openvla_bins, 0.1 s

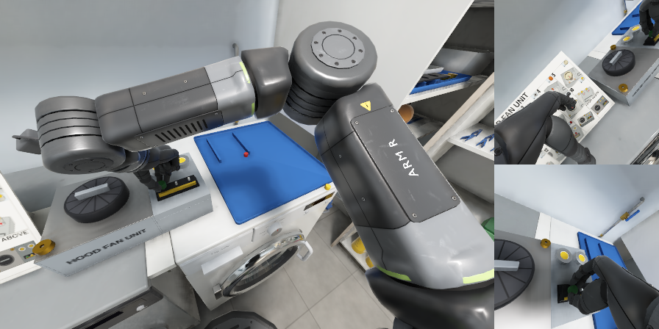R -212 43 402, -5 74 67, 4 -67 74, 12, tips 15 32 124, 23 59 126, 7 60 125, -10 42 58, -22 41 52. L -498 144 165, -5 74 67, 25 66 -71, 96, tips 15 12 123, 21 -106 124, 4 -106 125, -13 -107 122, -28 -104 102. Base. Head -20 35. Camera 445, 5 -74 -67

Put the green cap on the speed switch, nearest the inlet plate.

128 128 128 128 128 128 0 128 128 128 128 128 128 128 128 128 128 128 128 128 128 128 128 128 128 128 128 128 255 128 128 128 128 128 128 128 128 128 128 128 128 128 128 128 128 128 128 128 128
